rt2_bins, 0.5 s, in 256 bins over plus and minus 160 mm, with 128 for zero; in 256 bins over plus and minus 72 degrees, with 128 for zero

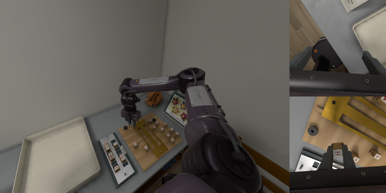R 482 -364 109, 0 -1 -100, -94 -33 0, 19. L 444 267 292, 0 0 -100, 67 -75 0, 110. Base. Camera 113 -66 661, 54 -61 -58, -75 -66 0

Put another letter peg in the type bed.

0 127 136 128 128 127 133 255 128 128 128 128 128 128 0 128 128 128
